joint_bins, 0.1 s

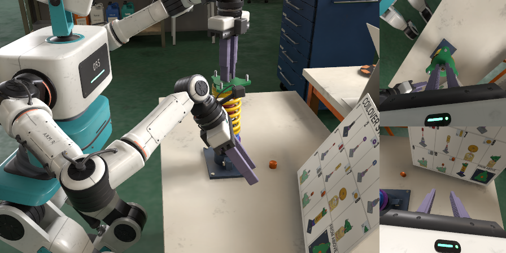R joints 74 41 -64 106 -123 87 50, 582 -169 122, 54 8 -84, 13 -99 -1, 48. L joints 117 10 -88 61 -69 108 -154, 505 55 287, 0 0 -100, 48 88 0, 18. Torso joints 203. Base. Camera 574 -985 670, -15 87 -46, 99 16 -2

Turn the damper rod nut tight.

128 128 128 128 128 128 128 95 127 128 129 128 127 128 120 67 128 128 128 128
